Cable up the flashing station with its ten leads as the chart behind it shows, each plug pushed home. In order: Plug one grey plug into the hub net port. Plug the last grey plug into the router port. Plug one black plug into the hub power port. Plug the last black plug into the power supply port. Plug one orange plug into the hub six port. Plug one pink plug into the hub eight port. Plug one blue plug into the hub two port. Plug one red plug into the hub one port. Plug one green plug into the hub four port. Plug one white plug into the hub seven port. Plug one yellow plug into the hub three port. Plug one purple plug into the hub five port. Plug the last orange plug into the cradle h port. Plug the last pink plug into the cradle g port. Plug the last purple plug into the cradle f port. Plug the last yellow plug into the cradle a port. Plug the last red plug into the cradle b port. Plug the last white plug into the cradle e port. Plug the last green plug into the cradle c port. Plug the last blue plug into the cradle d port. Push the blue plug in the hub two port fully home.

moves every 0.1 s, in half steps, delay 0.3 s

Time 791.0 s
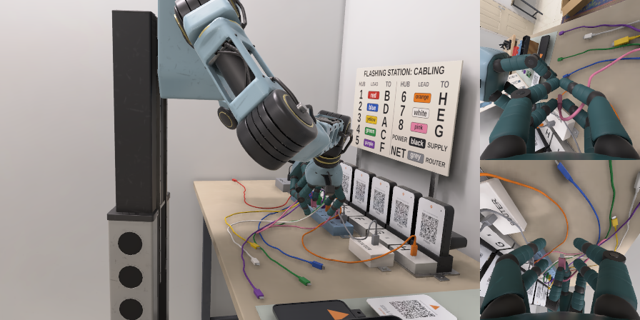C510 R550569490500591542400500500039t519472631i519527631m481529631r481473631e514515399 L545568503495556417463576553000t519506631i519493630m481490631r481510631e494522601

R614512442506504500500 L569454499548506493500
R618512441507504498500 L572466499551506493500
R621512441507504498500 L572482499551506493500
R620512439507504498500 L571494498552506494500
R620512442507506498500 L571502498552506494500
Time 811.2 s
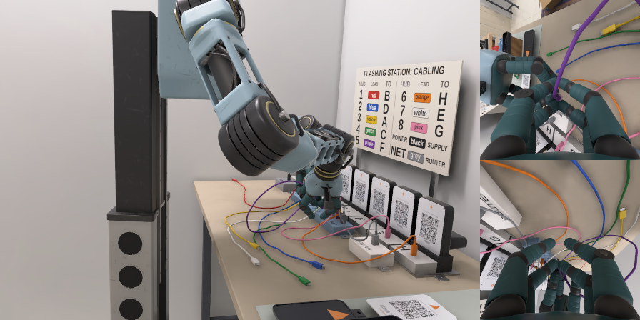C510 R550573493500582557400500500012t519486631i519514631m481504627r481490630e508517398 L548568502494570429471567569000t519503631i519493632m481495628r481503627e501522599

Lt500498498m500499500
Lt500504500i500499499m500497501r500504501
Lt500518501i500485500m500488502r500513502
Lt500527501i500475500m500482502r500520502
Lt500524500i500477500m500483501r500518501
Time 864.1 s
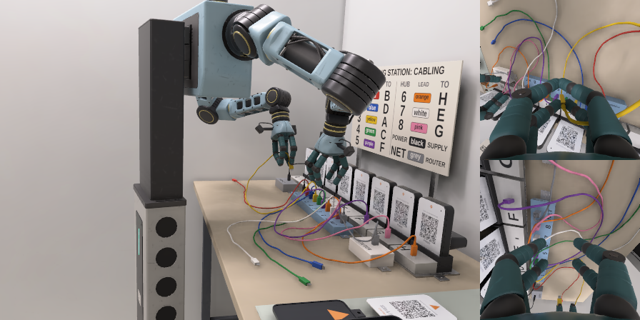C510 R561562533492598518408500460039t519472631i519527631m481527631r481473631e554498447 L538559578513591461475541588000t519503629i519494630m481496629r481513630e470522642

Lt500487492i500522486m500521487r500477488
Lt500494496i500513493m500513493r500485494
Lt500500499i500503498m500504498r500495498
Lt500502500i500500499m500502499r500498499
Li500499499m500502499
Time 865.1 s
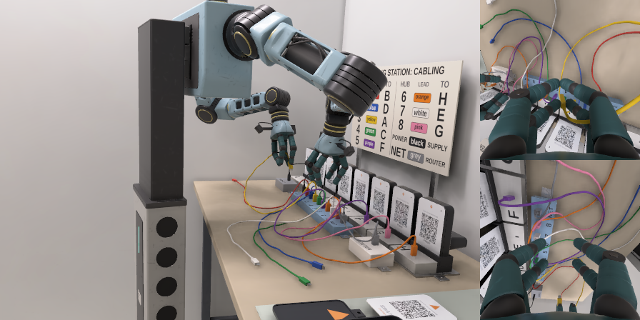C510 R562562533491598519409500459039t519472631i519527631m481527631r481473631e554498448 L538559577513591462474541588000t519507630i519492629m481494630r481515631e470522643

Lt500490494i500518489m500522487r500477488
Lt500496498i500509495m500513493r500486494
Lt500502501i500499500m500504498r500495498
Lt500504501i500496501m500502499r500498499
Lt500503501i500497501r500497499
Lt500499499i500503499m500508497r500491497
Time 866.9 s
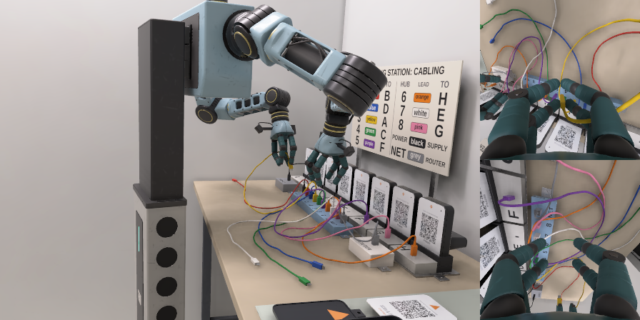C510 R562562533491598519409500459039t519472631i519527631m481527631r481473631e554498448 L538559577513591462474541588001t519509629i519492628m481494630r481515630e470522642

Lt500481488i500527480m500531477r500466479
Lt500487493i500519488m500524485r500474486
Lt500494497i500511494m500516491r500483492
Lt500500501i500501500m500507497r500492497
Lt500504502i500496502m500502499r500498499
Li500496502
Lr500497499
Lt500491496i500512494m500516492r500483493
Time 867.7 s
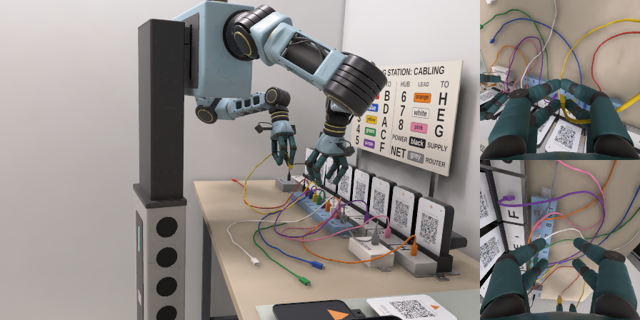C510 R562562533491598519409500459039t519472631i519527631m481527631r481473631e554498448 L538559577513591462474541588000t519507629i519494627m481495630r481514630e470522642

Lt500480489i500527482m500529481r500469483
Lt500476484i500533474m500536472r500461474
Lt500481488i500528479m500532476r500465478
Lt500487492i500520487m500524484r500473485
Lt500494497i500511494m500516491r500482492
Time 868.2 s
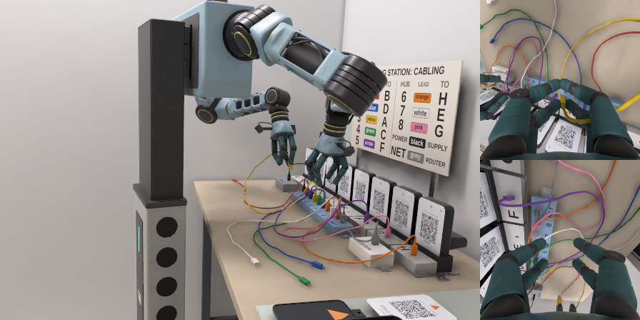C510 R562562533491598519409500459039t519472631i519527631m481527631r481473631e554498448 L538559577513591462474541588000t519506628i519495627m481496630r481514630e470522643

Lt499500500i500502499m500507496r500491496
Lt500504502i500495502m500501499r500498499
Lm500502499
Lr500497499
Lt500489495i500515492m500519490r500480491
Lt500478487i500530479m500531478r500466480
Lt500476484i500533474m500535472r500461474
Lt500484490i500524484m500528480r500469482
Lt500491496i500514493m500522487r500477488
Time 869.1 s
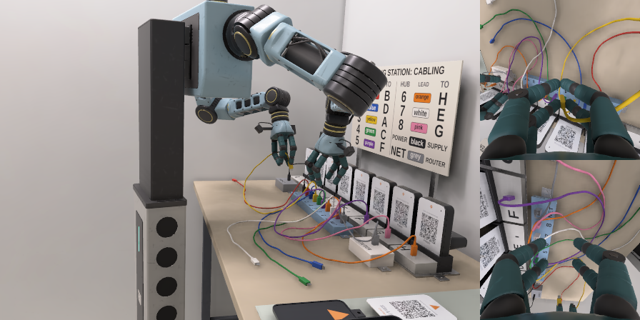C510 R562562533491598519409500459039t519472631i519527631m481527631r481473631e554498448 L538559577513591462474541588000t519506628i519495627m481496630r481514630e470522642

Lt500514504i500486505
Lt500513503i500487504
Lt500511503m500522486
Lt500504501i500494502
hold
Lt500499500
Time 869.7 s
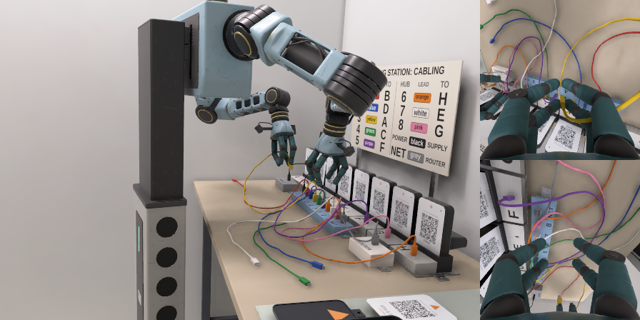C510 R562562533491598519409500459039t519472631i519527631m481527631r481473631e554498448 L538559577513591462474541588008t519513630i519489629m481496630r481514630e470522642

Li500499500
Li500498500
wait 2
R498500517503502500500 L501500520503500500500
R497502541504506501500 L504502542504502501500
R498506575507512501500 L508502579510502504500
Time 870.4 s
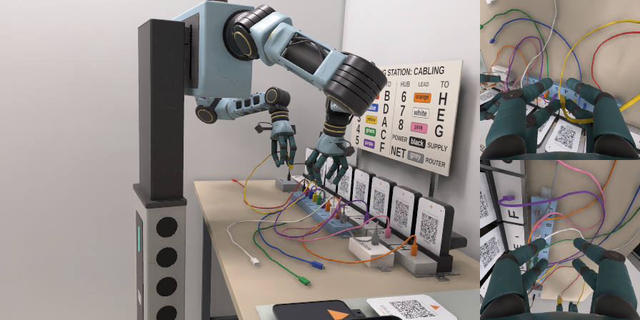C510 R562562533491598519409500459039t519472631i519527631m481527631r481473631e554498448 L538559577513591462474541588019t519517631i519481631m481496630r481514630e470522642

R498508605510516501500 L512504607514504505500
R497508626513520501500 L516506630517504505500
R496508636514522502500 L516506638517504505500
R496508639516522501500 L516506641519502504500
R496508639516522501500 L516504641520502505500
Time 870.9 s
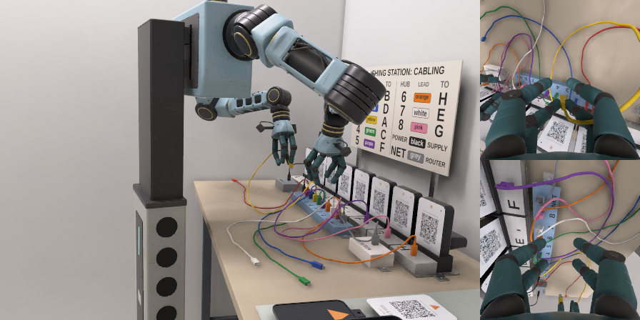C510 R562563543492597522407500464039t519472631i519527631m481527631r481473631e557503455 L540559587511593465475536590019t519517631i519481631m481496630r481514630e469518646

R496508636516522501500 L517504642520504505500
R496508636517522502500 L519504641520504505500
R496510636517522502500 L519504641520504505500
R497510637516522501500 L517504640520504505500
R497510637516522501500 L516504641520504505500
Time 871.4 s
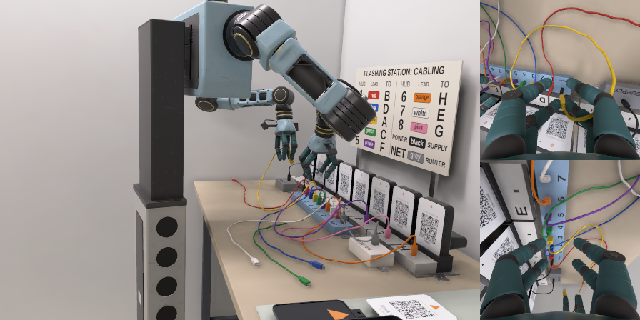C510 R562565570494595532402501478039t519472631i519527631m481527631r481473631e559514476 L543561615507597477476524594019t519517631i519481631m481496630r481514630e467510654

R496508636516522501500 L517506640520504505500
R497508635517522499500 L517506640520502505500
R497506629517522499500 L519512632520502505500
R497506609514520500500 L518532613517502505500
R497504582511514500500 L521556586514502502500
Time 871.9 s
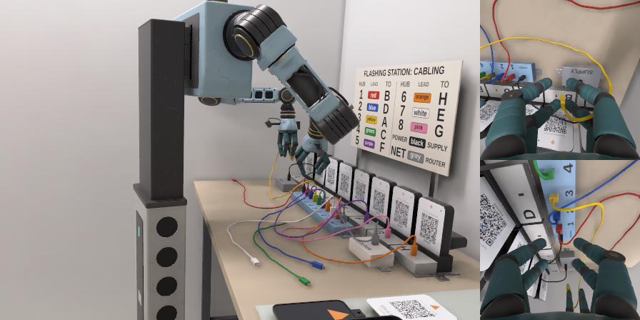C510 R562568598497591542400500493039t519472631i519527631m481527631r481473631e557518499 L547562644503599489478512597019t519516631i519481631m481496630r481514630e469505657

R499502548508510500500 L522576553510502501500
R499500521 L525584526
L523574508
R499498499 L524556501
L518536498
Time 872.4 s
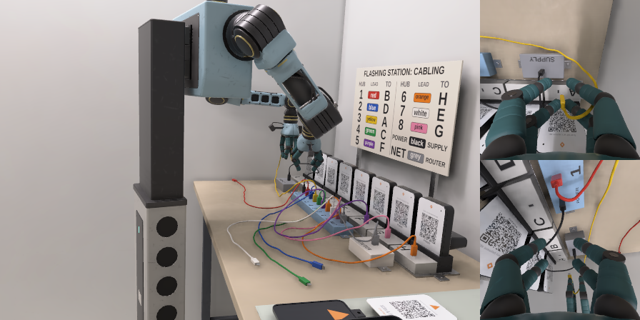C510 R562569620502587549400500505039t519472631i519527631m481527631r481473631e551517516 L552570667500600498479502598019t519517631i519481631m481496630r481514630e476505656

L511520497
L506510497
hold
hold
hold
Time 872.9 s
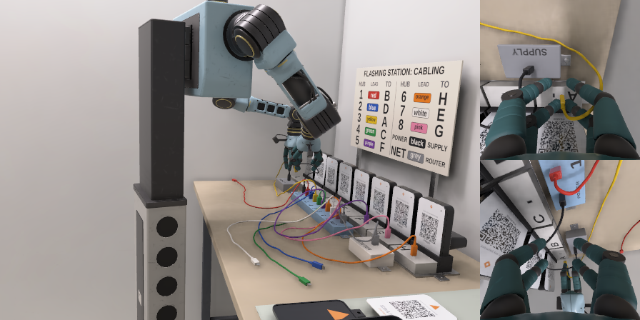C510 R562569621503587550400500506039t519472631i519527631m481527631r481473631e551517517 L556581669500600499480501598019t519516631i519481631m481496630r481514630e483508652

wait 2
L498498496
R500498494
hold
L498498496
R500498497
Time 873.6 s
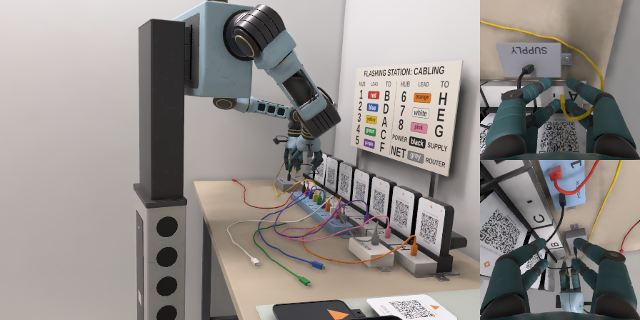C510 R562569621503587550400500506039t519472631i519527631m481527631r481473631e551517517 L556582668500600500480500598019t519516631i519481631m481496630r481514630e484508651

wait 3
L501498496501500501500
L503498494502500504500
L505500491502498507500
L508500491502498507500
L511500488502498510500
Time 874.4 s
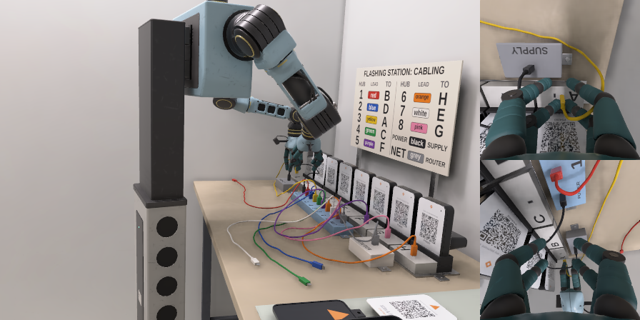C510 R562569621503587550400500506039t519472631i519527631m481527631r481473631e551517517 L556582668500600500480500598019t519516631i519481631m481496630r481514630e484508651

L511500488502498510500
L512500487502498510500
L511500488502498510500
L511502488502498510500
L511502488503498508500
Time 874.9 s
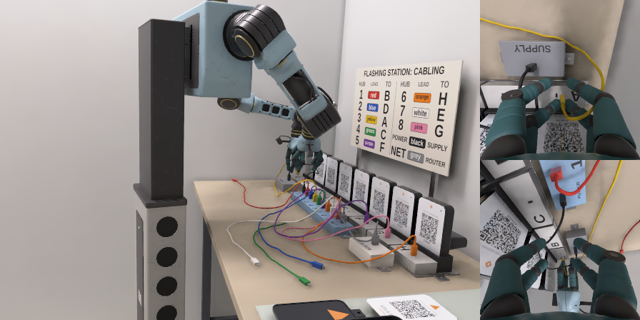C510 R562569621503587550400500506039t519472631i519527631m481527631r481473631e551517517 L558583667495600500479498598019t519516631i519481631m481496630r481514630e489508649

L508504491502498507500
L505506491502498504500
L503508494
L500510494
L498512496
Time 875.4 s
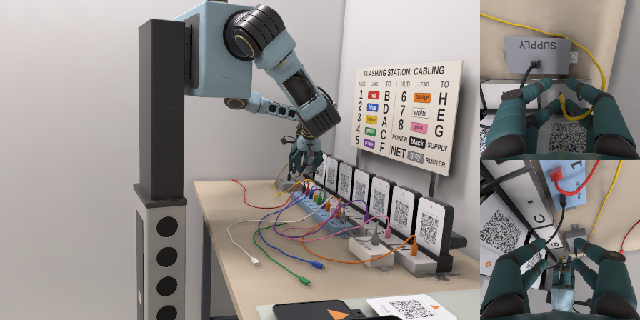C510 R562569621503587550400500506039t519472631i519527631m481527631r481473631e551517517 L560584665488599501478496597019t519516631i519481631m481496630r481514630e495507645

L498512496
L500512497501500501500
L497514497
L497516497
L497520497
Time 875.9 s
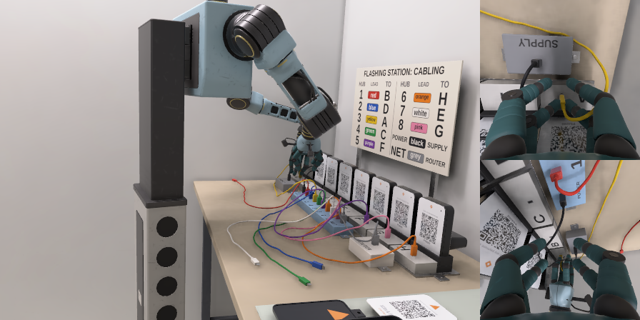C510 R562569620503587550400500506039t519472631i519527631m481527631r481473631e551517517 L561586665487599501477496597019t519516631i519481631m481496630r481514630e497507643

hold
L496518499
hold
L496512499
hold
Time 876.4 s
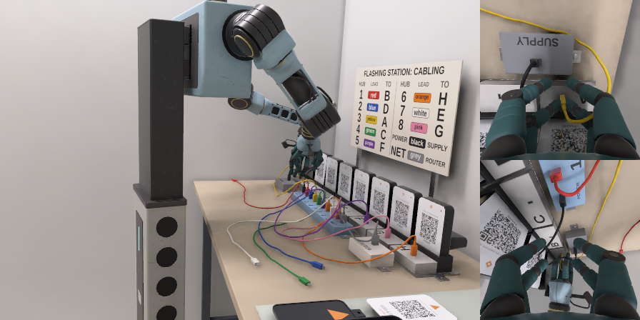C510 R562569620503587550400500506039t519472631i519527631m481527631r481473631e551517517 L561587665487599502477495597019t519516631i519481631m481497629r481514630e499507642

hold
R500496486500504506500 L497504497t500505500i500498500m500502497r500497499
R499490469500510511500 L497498497t500511500i500490500m500470502r500516501
R497484442499518521500 Li500489500m500465502r500518501
R496476419501524528500 Li500489500r500517501
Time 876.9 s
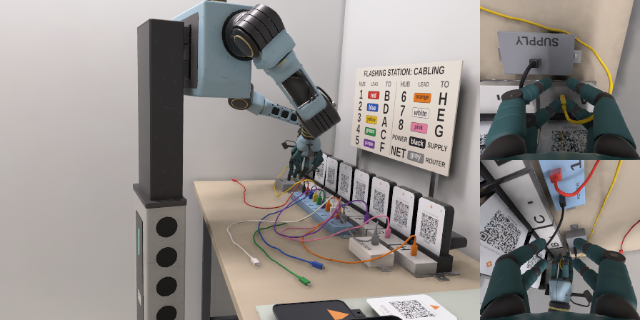C510 R562569620503587550400500506039t519472631i519527631m481527631r481473631e551517517 L561588665488599502477495597019t519516631i519481631m481497629r481514630e499508642

R492472400501528534500 Li500492499m500491500r500505500
R492470391501532537500 L497494494m500503500r500499500
R492470388501532540500 Li500498499m500507501r500497500
R494472390500532541500 Lr500497500
R495472391500532541500 L500494497i500501500m500503500
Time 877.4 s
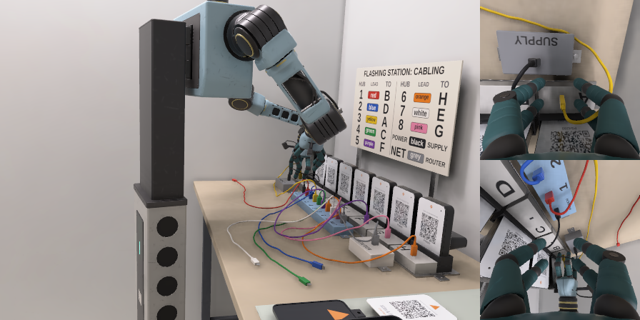C510 R561566610497586551403486518039t519472631i519527631m481527631r481473631e552521505 L561588665487599502477495597041t519527631i519470631m481465631r481531631e499508642

R495472391498532540500 L499486499i500501500
R494470390500534538500 L497468497i500502501
R494470390500532538500 L493450496i500502501
R492470388501532540500e470488398 L490430496i500502501
R492472391500532541500 L486412495i500502500
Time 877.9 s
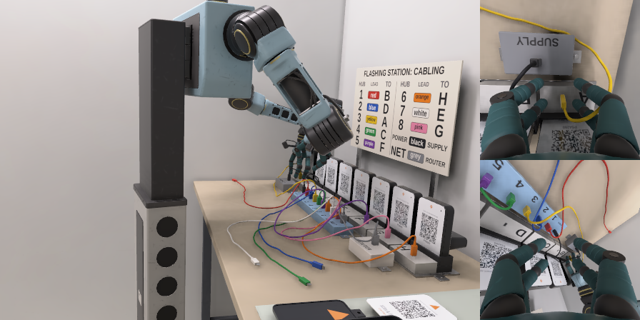C510 R560560588486584553416462539039t519472631i519527631m481527631r481473631e551523484 L561587665487599502477495597042t519527631i519469630m481472631r481528631e499507642

R492472391500532541500 L478398491
R492472391500532541500 L473390485499504499500
R492472391501532540500 L471406467497514497500
R492472394501532537500 L471432446496524496500
R493476411501526531500 L473462423493534496500
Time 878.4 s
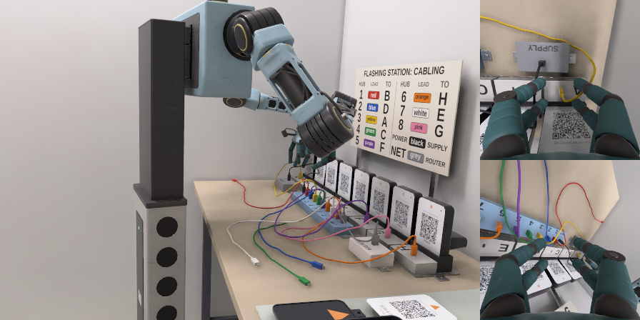C510 R559554567478578558440442555039t519472631i519527631m481527631r481473631e545521463 L560573664487599502477495597039t519527631i519472631m481473631r481528631e492506649

R495482432499520524500 L476484409491542495500
R496490461499512516500 L480496402491546492500
L480502399490548490500
L480502399490548490500
R499498499 L478502397490550490500
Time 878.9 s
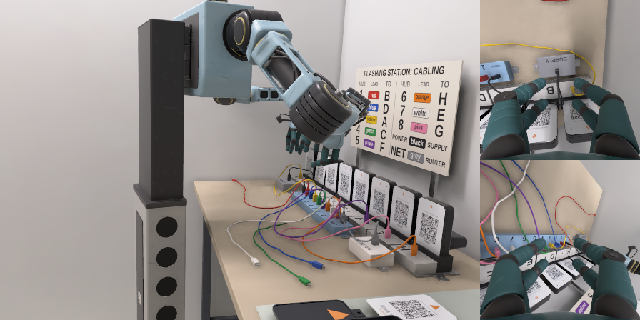C510 R557548547472572564467430564039t519472631i519527631m481527631r481473631e538510444 L554560653491600502493497600039t519527631i519472631m481473631r481528631e483505654

L480502396490550490500
L480502396490550490500
L481502397490548490500
L480502399491548489500
L480502399491548489500
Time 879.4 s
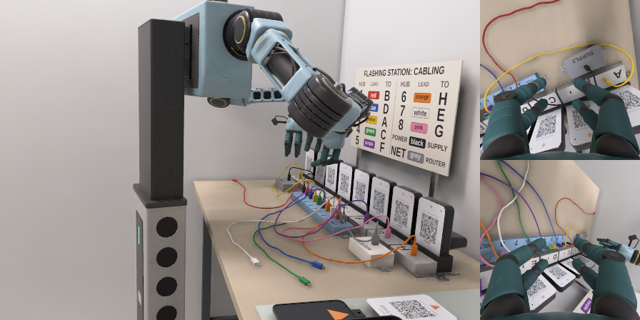C510 R557548545471571565472429565039t519472631i519527631m481527631r481473631e537508442 L551561633498600499527502596039t519527631i519472631m481473631r481528631e478507654

L480502399491548489500
L480500399490548490500
L480500399490548490500
L480500399491548489500
L480502399491548489500
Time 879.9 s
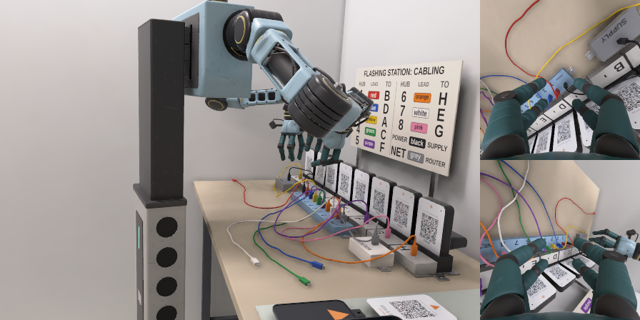C510 R557548545471571564472429565039t519472631i519527631m481527631r481473631e537508442 L547561613504600493557504582039t519527631i519472631m481473631r481528631e477510652

L478502400493548490500
L480502404493546490500
L483500418494540492500
L487500438494530495500
L492498462496518496500
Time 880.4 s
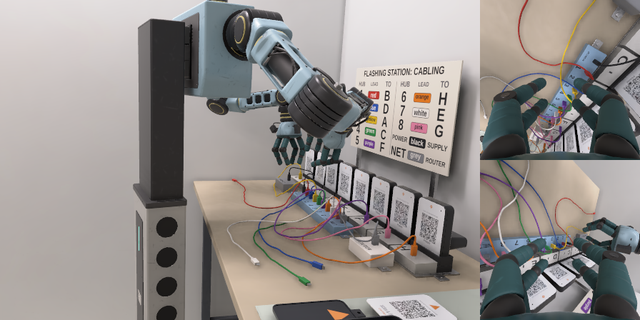C510 R557548545471571564472429565039t519472631i519527631m481527631r481473631e537508442 L544561592507599486581503558039t519527631i519472631m481473631r481528631e480514648

hold
hold
L497500500
hold
hold
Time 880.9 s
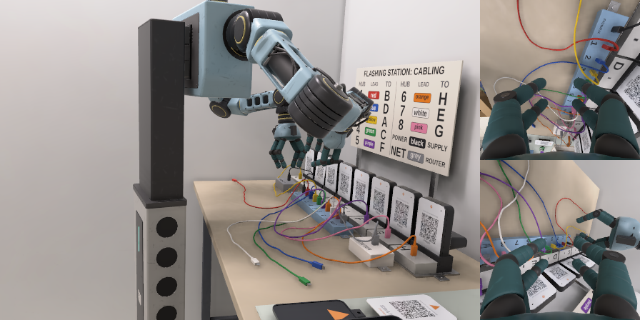C510 R557548545471571565472429565039t519472631i519527631m481527631r481473631e537508442 L542561580508598481591501541039t519527631i519472631m481473631r481528631e483516644

hold
hold
R496500502 L497500503
hold
L497500503
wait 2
L497500500
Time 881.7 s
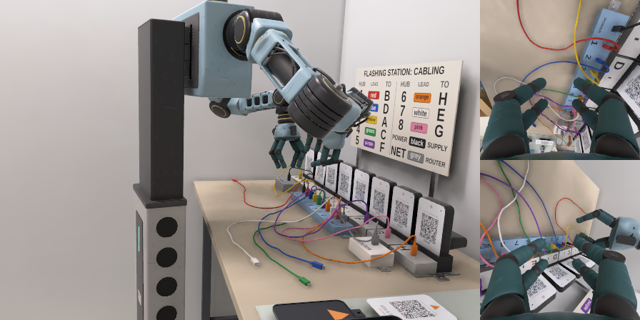C510 R557548545471571565472429565039t519472631i519527631m481527631r481473631e537508442 L541562580508598481591501541039t519527631i519472631m481473631r481528631e483516645

hold
B500501504
B501502515
B502504531
B502506547
B502508560
B503509569
B504510573
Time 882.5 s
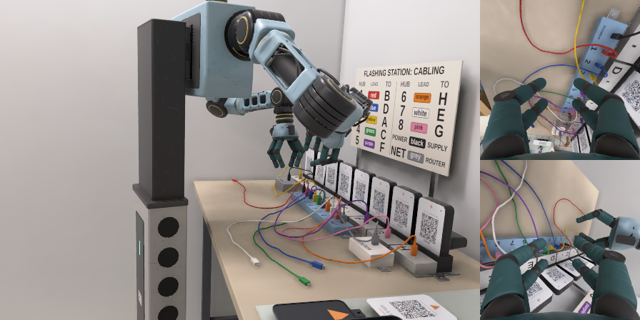C510 R557548549469571563469429564039t519472631i519527631m481527631r481473631e541508446 L539562584508598481590501544039t519527631i519472631m481473631r481528631e478516646

B503510572
B503509567
B502508557
B502506544
B501504528
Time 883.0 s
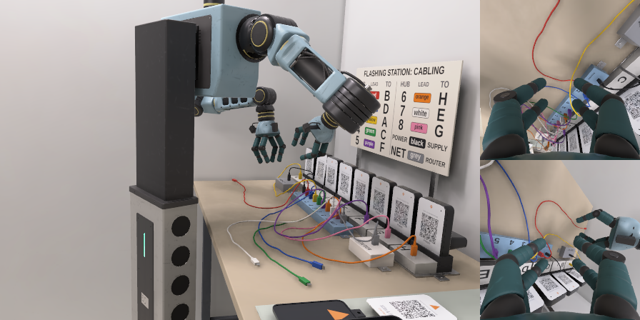C510 R550548575454571554455429555039t519472631i519527631m481527631r481473631e560508470 L526562605513598483576501565039t519527631i519472631m481473631r481528631e451516650

B501501512
hold
hold
hold
hold
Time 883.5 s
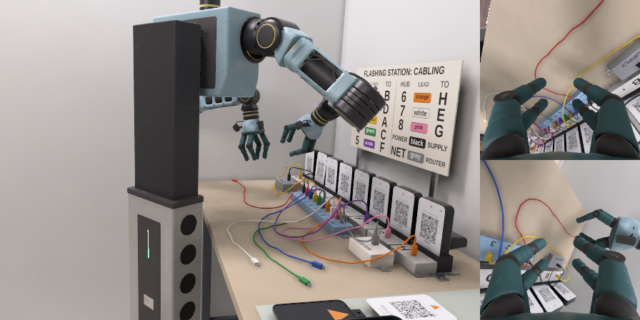C510 R544548589448571547447430548039t519472631i519527631m481527631r481473631e569508486 L515562615515598485567501575039t519527631i519472631m481473631r481528631e436516649

hold
L495502511504502504500
R498498496 L491506524512504508500
R500498494 L486512544522508515500
R500498494 L481516561529510522500
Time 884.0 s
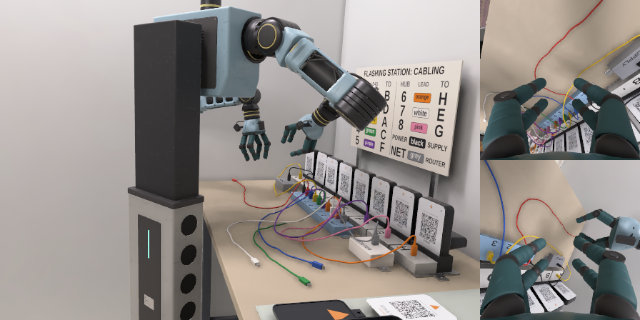C510 R544548589448571547448429548039t519472631i519527631m481527631r481473631e569508486 L516562614515598485567501574039t519527631i519472631m481473631r481528631e436516649

L477520574533512526500
L474522580536514529500
L473522582539514528500
L473522584539514528500
L474520583539514528500
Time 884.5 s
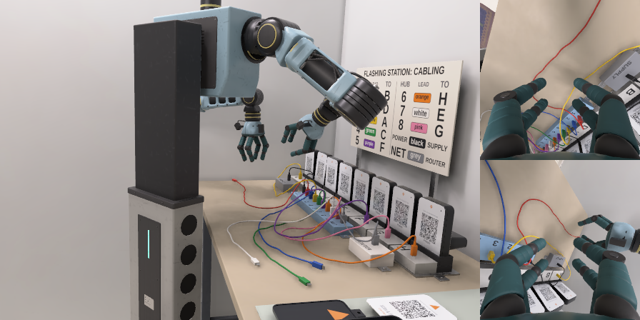C510 R545548588448571547448429548039t519472631i519527631m481527631r481473631e569507486 L513564624504600499571498571039t519527631i519472631m481473631r481528631e439514651

L474518583539516528500
L474514583541516530500
L473510584541514530500
L472506583541514530500
L473506582539514528500
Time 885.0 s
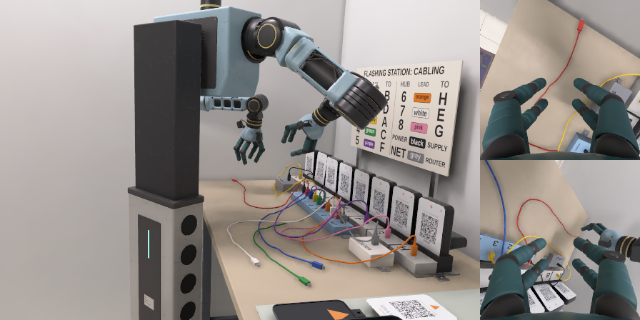C510 R545548588448571547448429548039t519472631i519527631m481527631r481473631e569507486 L508569641486596525578495562039t519527631i519472631m481473631r481528631e444510653

L473508582539516528500
L473514582539514528500
L473528582538514527500
L474546577536514526500
L479556563528512520500
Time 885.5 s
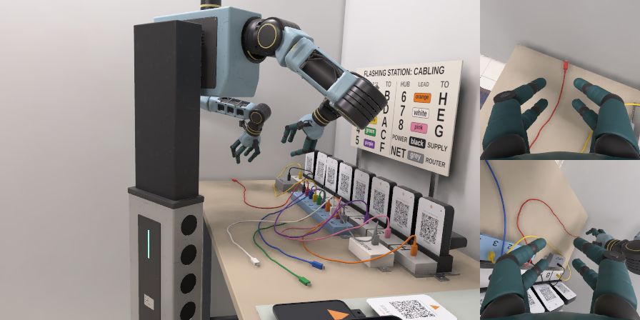C510 R545548588448571547448429548039t519472631i519527631m481527631r481473631e569507486 L503571658472581551585496553039t519527631i519472631m481473631r481528631e448507654

L482558546520508513500
L487550529
L491540516506504503500
L493526507
hold
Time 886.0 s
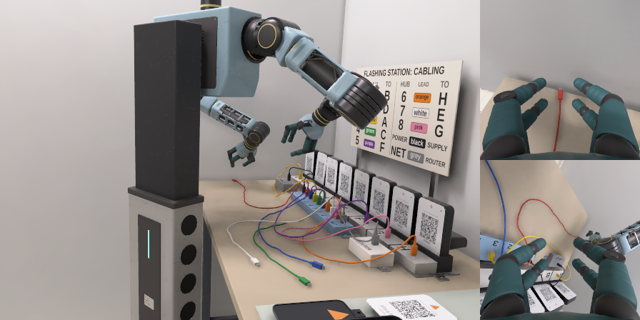C510 R545548588448571547448429548039t519472631i519527631m481527631r481473631e569507486 L498579673465562570589500545039t519527631i519472631m481473631r481528631e452509652

hold
L497502500
hold
hold
hold
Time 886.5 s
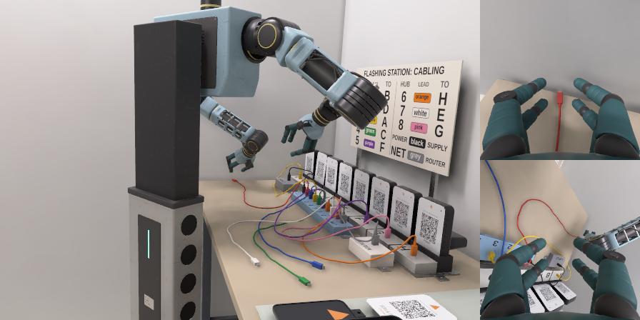C510 R545548588448571547448429548039t519472631i519527631m481527631r481473631e569507486 L497584676465560572590500544039t519527631i519472631m481473631r481528631e453511651

L497504500t500494500i500506500m500506500r500494500
L497508503t500497499i500504499m500504499r500496499
L496518504t500488497i500518495m500518495r500482495
L496526507t500495500i500505500m500504500r500495500
L496530507i500503501m500502501
L495530506t500498501i500500502m500499502r500500502
L496528504t500492497i500512496m500513496r500487496
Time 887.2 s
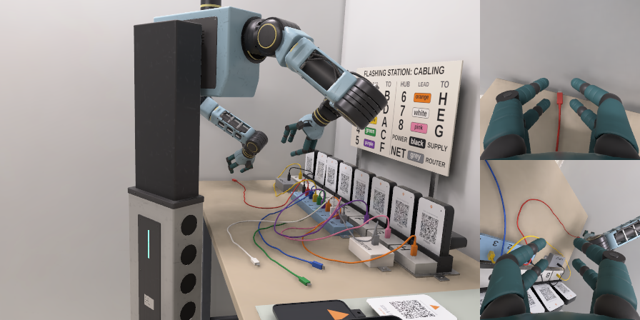C510 R545548588448571547448429548039t519472631i519527631m481527631r481473631e569507486 L497585676465560572590500544028t519522630i519478630m481479630r481522630e453511650

L497524503t500498500i500502500m500502500r500498500
L499520501t500492498i500512496m500511496r500489496
L497518500t500503502i500495502m500495502r500505502
L497514500r500505502
L499510499
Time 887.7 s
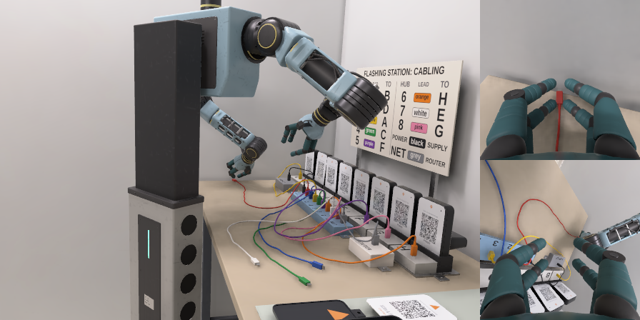C510 R545548588448571547448429548039t519472631i519527631m481527631r481473631e569507486 L497591678465560572590500544009t519514629i519488629m481489629r481511629e455513648

hold
hold
hold
Lm500508500r500492500
Lm500515494r500484494
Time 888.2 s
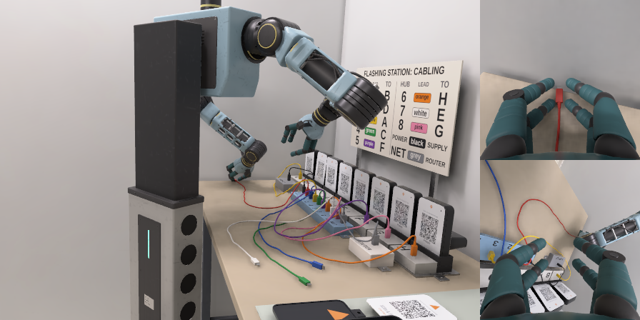C510 R545548588448571547448429548039t519472631i519527631m481527631r481473631e569507486 L497594678465560572590500544016t519516631i519484630m481484630r481516631e456515646

Lm500515494
Lm500515493r500486494
Lm500512493r500489494
Lm500514492r500485492
Lm500514492
hold
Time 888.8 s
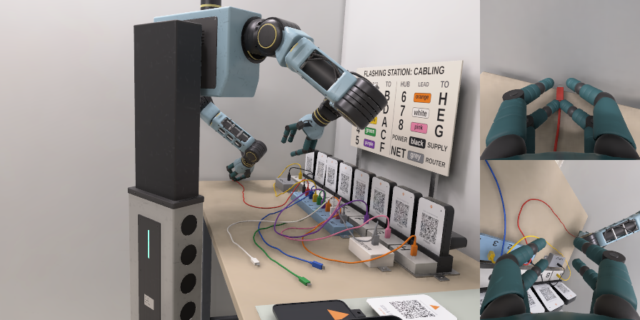C510 R545548588448571547448429548039t519472631i519527631m481527631r481473631e569507486 L497594678465560572590500544016t519516631i519484631m481493628r481507628e456515646

hold
L498500496
L498498490
L499498483
L499498477
L501498473
L502498469
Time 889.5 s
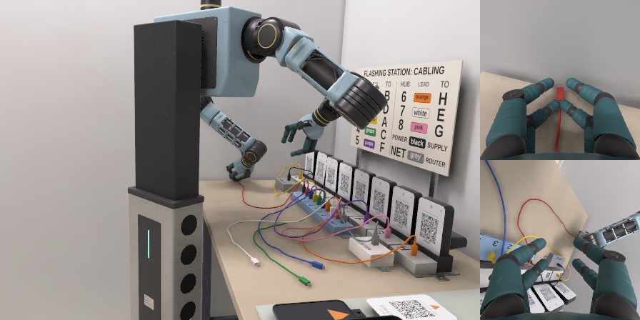C510 R545548588448571547448429548039t519472631i519527631m481527631r481473631e569507486 L497594677465560572590500544016t519516631i519484631m481494628r481507629e456515646

L502498460
L503498453
L504498446
L504498440
L505500439
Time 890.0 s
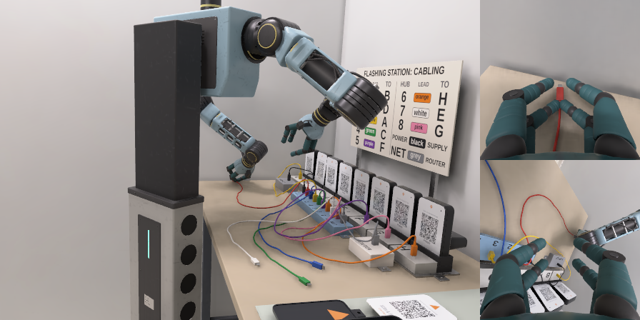C510 R545548588448571547448429548039t519472631i519527631m481527631r481473631e569507486 L497594672465560572590500544016t519516631i519484631m481494628r481507629e456516645

L504500440
L504500449
L503500459
L501500473
L499502480
